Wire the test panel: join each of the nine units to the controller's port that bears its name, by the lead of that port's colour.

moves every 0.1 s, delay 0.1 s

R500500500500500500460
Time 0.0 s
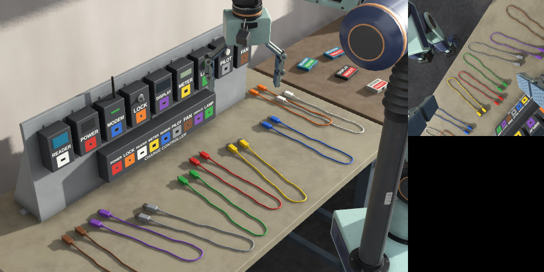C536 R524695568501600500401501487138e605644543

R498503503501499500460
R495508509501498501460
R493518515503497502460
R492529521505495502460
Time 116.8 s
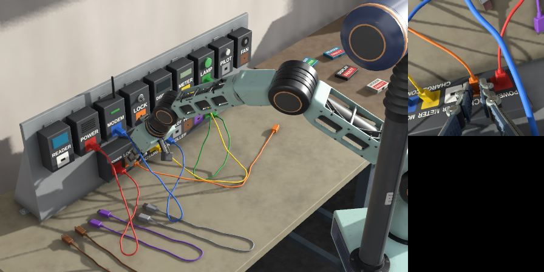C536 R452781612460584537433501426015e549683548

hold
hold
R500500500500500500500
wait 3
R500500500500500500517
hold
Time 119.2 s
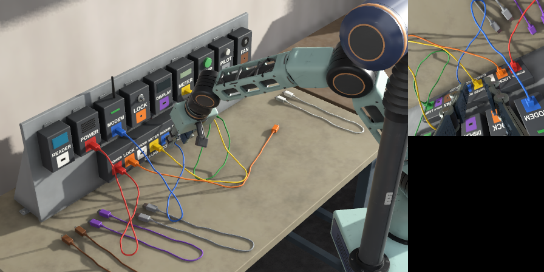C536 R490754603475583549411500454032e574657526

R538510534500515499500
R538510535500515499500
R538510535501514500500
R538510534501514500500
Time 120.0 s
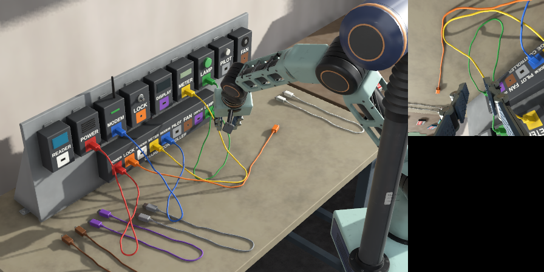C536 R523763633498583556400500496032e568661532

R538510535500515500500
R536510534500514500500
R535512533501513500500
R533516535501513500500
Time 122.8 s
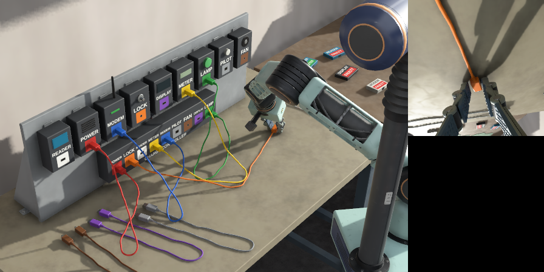C536 R557798678525582552410500544016e551691571

hold
hold
hold
hold
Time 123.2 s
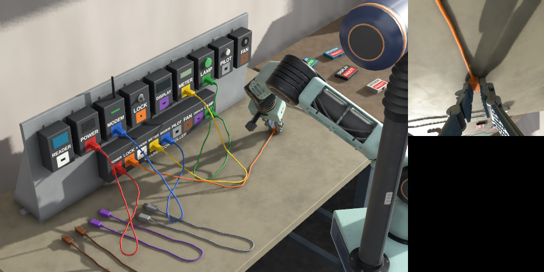C536 R557798678525582552410500544015e551691571

R498491497
R496480493500499500500
R492470484500497500500
R489465476500495500500
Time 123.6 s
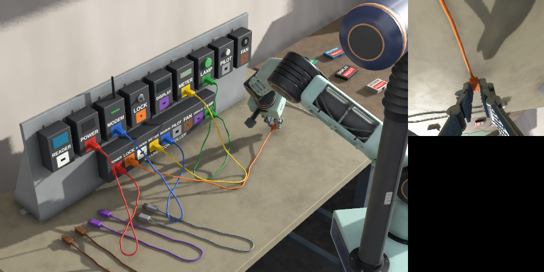C536 R555791675523582553409499542015e552685566

R485463470500493500500
R483464467499491500500
R483466466499491499500
R483466466500491499500
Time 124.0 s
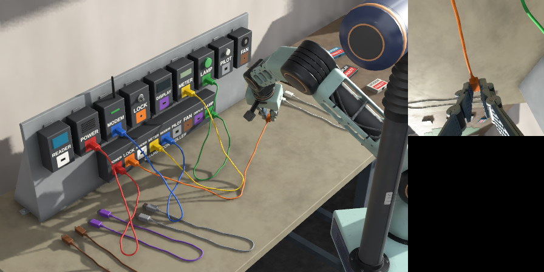C536 R547773659515582555404499528015e559671551

R482466466500491499500
R481467466499490500500
R476471468499489500500
R471476472500488499500
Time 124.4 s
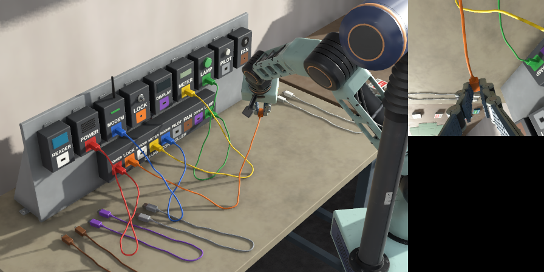C536 R539760646507582557401499514015e569660538

R464483476500485499500
R460489480500483500500
R458493482500483500500
R456495483500482500500
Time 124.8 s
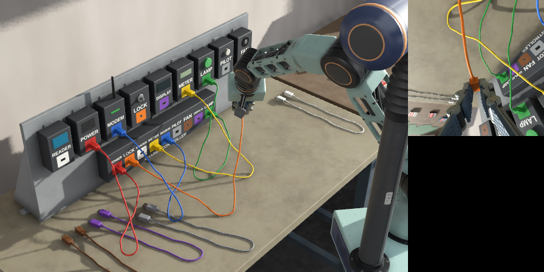C536 R520755635492582557401500486015e574657534

R454495483500482500500
R455494484500482501500
R455494483500482501500
R455494482500482501500
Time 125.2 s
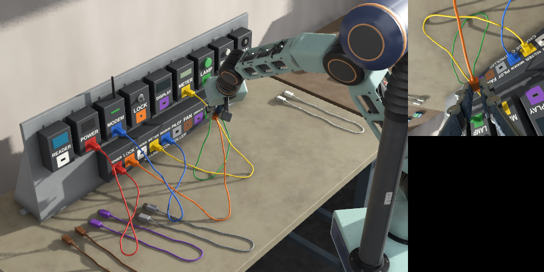C536 R500752627477582553408500460015e574656536

R456495483500482500500
R455495483500481500500
R455495483499482500500
R457495483499483501500
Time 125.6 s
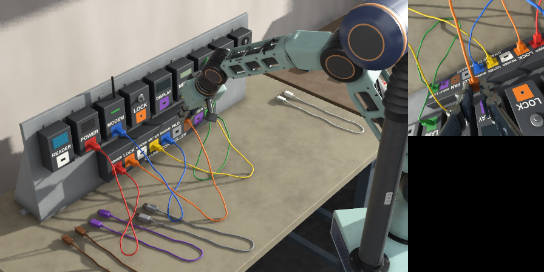C536 R483750620466582546420501439015e573658541

R459497488500484501500
R464499495500487501500
R473502503500493501500
R483503508
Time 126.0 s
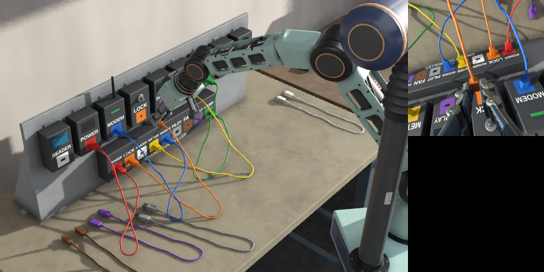C536 R468750617458582538433500426015e568662547

R492502506500499500500
hold
hold
R500500500
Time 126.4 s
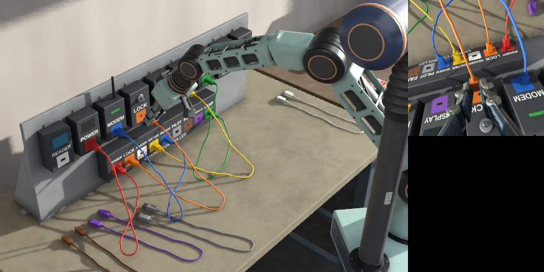C536 R465750619457582538434500425015e566663549

R499500500
R499499500
R498498501500501501500
R497499502
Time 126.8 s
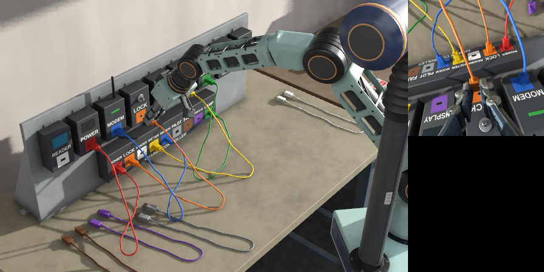C536 R465750619457582538433499426015e566664549

R496500503
R496500504
R496500504
R496500504e495505499
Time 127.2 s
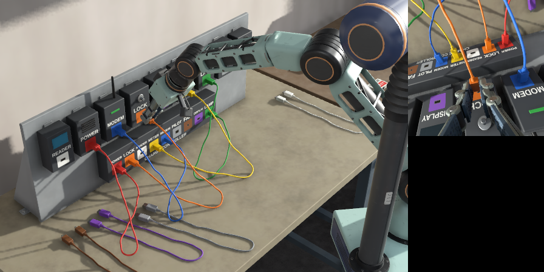C536 R463750620457582538433499426015e565665550

R496500504e494505499
R495500503e496504502
R495499505
R494499506501500501500
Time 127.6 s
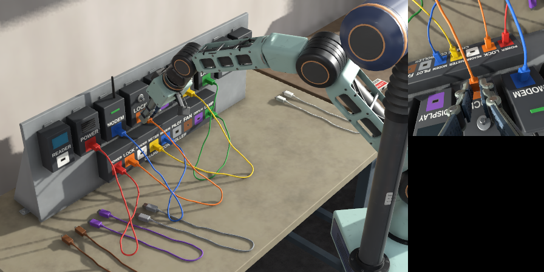C536 R462750621458583538433500426015e563667551

R493499507
R492499508
R491499509
R489499510
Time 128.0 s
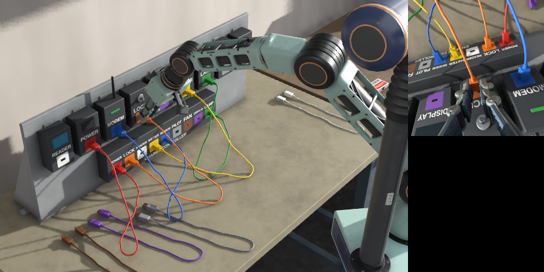C536 R461750622459583537433500426015e561668551

R488499511
R489499511
R487499512
R485499514
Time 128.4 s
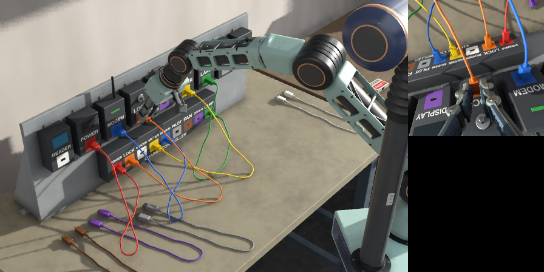C536 R461750622459584537433500426015e561670553

R483499516
R497504502500500500500
hold
hold
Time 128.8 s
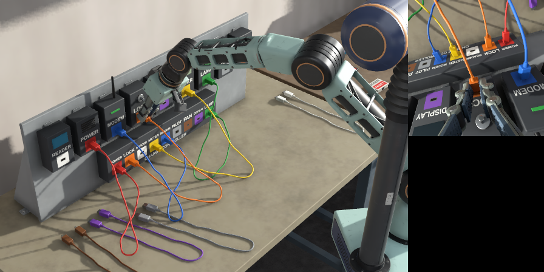C536 R461750622460584536433500426015e561669552

hold
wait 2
R499504501
R501504499
hold
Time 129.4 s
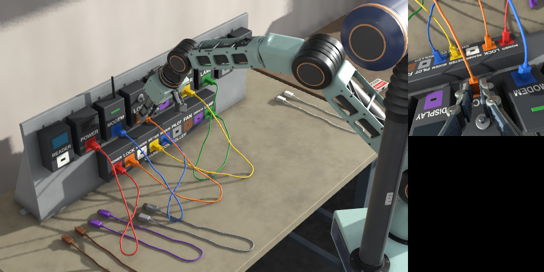C536 R461750622459584537433500426015e561668552

hold
R500500500500500500500
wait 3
R500500500500500500517
hold
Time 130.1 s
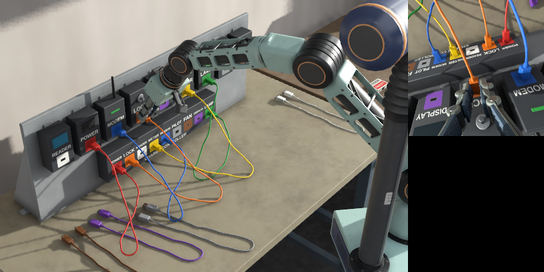C536 R461750622459583537433500426015e562668552

hold
hold
hold
R504495496499500499500
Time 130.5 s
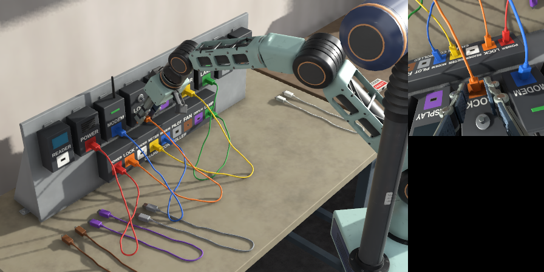C536 R461750622459583537433500426032e562668552

R509489491
R515482485500499500500
R520480480500498500500
R520489474500497500500
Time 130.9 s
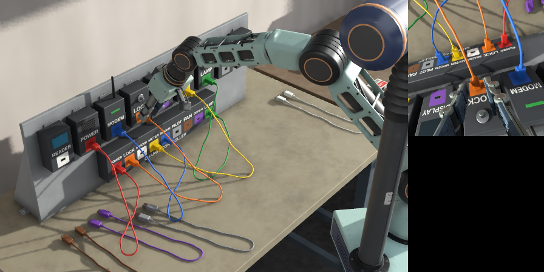C536 R466745618459584536434500425032e569661548

R518505471500496500500
R517518465500494499500
R518523463500494499500
R518525461500494500500
